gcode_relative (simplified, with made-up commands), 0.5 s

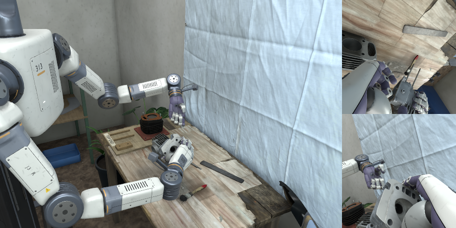R 509 123 173, -30 88 -36, 74 45 49, 92, tips 13 -4 124, 21 106 123, 5 101 126, -14 107 122, -28 105 102. L 560 292 220, 14 -99 0, 0 0 100, 28, tips 16 -17 106, 16 -77 108, 6 -44 74, -10 -40 66, -22 -38 59. Base. Camera 499 -807 764, 0 91 -42, 100 -1 0

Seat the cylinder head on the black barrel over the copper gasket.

T1 G91 G1 X28.0 Y-8.6 Z23.2 A5.9 B15.0 C-11.8 S77.1
T1 M100 (thumb) 1.4 0.0 0.0
T1 M100 (index) -1.2 0.0 0.0
